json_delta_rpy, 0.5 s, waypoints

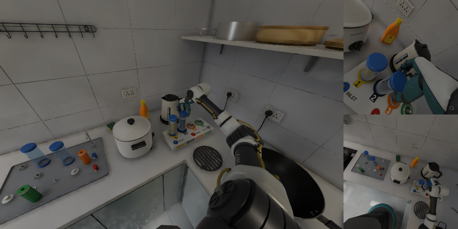R 477 -606 1003, -1 -1 -100, 100 -4 -1, 57, tips 15 11 124, 24 83 125, 6 83 125, -10 40 65, -22 39 59. Base. Head -45 34. Camera 71 -69 1465, 57 -59 -58, -71 -71 2

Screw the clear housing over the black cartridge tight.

{"arm": {"position": {"x": 2.2, "y": -1.8, "z": 0.2}, "rotation": {"roll": 0.3, "pitch": -0.2, "yaw": 29.1}, "thumb": {"thumb_x": -0.1, "thumb_y": 0.3, "thumb_z": 0.0}, "index": {"index_x": 0.0, "index_y": -0.4, "index_z": 0.0}, "middle": {"middle_x": 0.1, "middle_y": -0.4, "middle_z": -0.1}, "ring": {"ring_x": 0.0, "ring_y": 0.4, "ring_z": 0.0}, "little": {"little_x": 0.2, "little_y": 0.0, "little_z": -0.3}}, "base": {"forward": 0.1, "left": 0.1, "turn_left": 0.0}, "head": {"pan": 0.1, "tilt": 0.0}}
